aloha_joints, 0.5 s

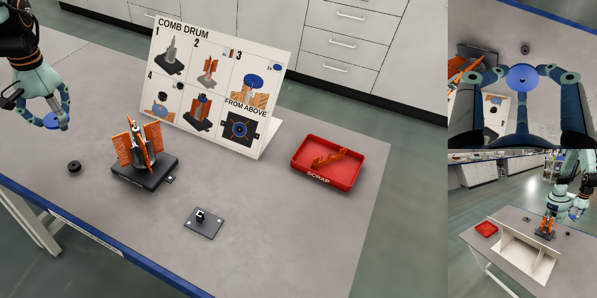R joints -39 24 98 -6 53 -41, 387 316 185, 1 0 -100, 12 99 0, 51, tips 0 -33 146, 29 17 146, -29 17 146. Torso joints 284. Base. Camera 163 -342 704, 55 41 -73, 60 -80 1
[-0.680, 0.420, 1.702, -0.106, 0.919, -0.715, 0.36, 0.000, -0.033, 0.146, 0.029, 0.017, 0.146, -0.029, 0.017, 0.146, 0.284, 0.000, 0.000, 0.000]

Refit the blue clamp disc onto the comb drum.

[-0.456, 0.412, 1.613, -0.072, 1.003, -0.962, 0.26, 0.000, -0.023, 0.143, 0.017, 0.010, 0.142, -0.017, 0.009, 0.142, 0.284, 0.000, 0.000, 0.000]
